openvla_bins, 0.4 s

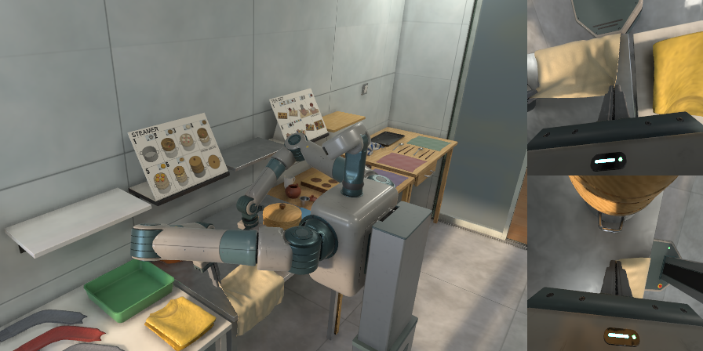R -24 349 1803, 17 87 46, 76 18 -63, 2. L -185 424 1629, 14 84 52, -62 48 -62, 2. Base. Camera 1126, 1 -92 -40

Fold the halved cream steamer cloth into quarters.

99 134 157 112 140 111 1 97 135 158 146 133 116 0 128 128 128
